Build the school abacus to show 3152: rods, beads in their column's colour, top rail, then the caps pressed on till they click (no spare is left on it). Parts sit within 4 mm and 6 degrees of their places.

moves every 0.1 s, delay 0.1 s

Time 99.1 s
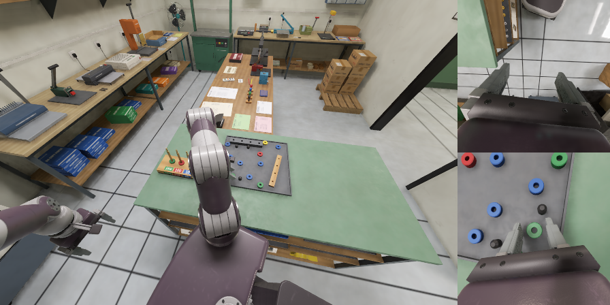C550 R505694368557582506512499401048e476579347 L385650281500600501468501405094e419549239 E435550

R500508498
R501503498
hold
hold
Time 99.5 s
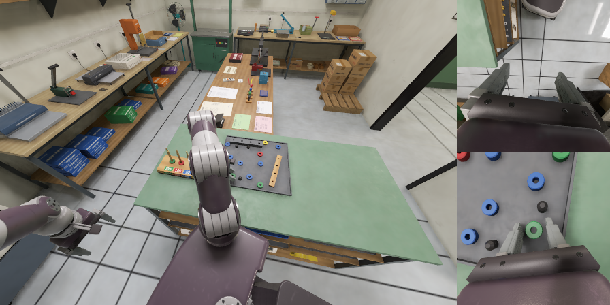C550 R505698368557582506512499401048e476582348 L385650281500600501468501405094e419549239 E435550

R500499499500500500460
R500499499500500500460
R500499499500500500463
hold
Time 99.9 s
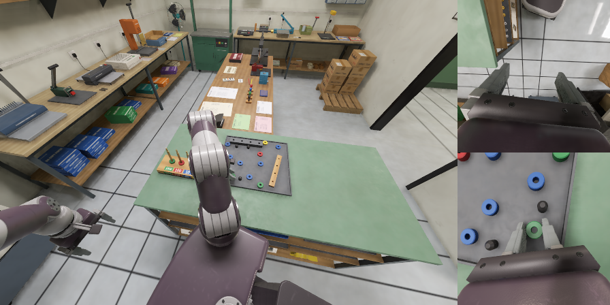C550 R505698368557582506512499401034e476582348 L385650281500600501468501405094e419549239 E435550

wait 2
R501489499
R499478499500499500500
R491465500500496501500
R482457503499493502500
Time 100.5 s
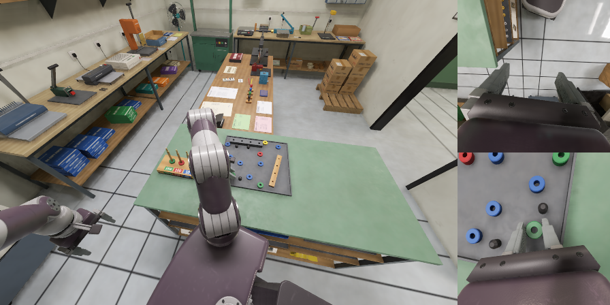C550 R504693368556582507513499401034e476578347 L385650281500600501468501405094e419549238 E435550

R472456506498490503500
R465459508497487503500
R461461510497485503500
R459462510498485504500
